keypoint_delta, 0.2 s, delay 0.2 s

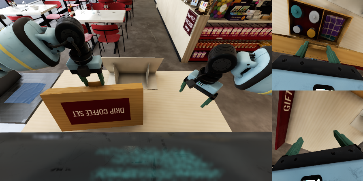R 267 390 272, 0 100 0, -63 0 77, 104. L -187 329 307, 0 100 -1, 100 0 9, 60. Base. Head 0 52. Camera 625, 0 78 62, 100 0 0

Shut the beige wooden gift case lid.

R499500500 L497511521493500507505500508 B500500500 E499500
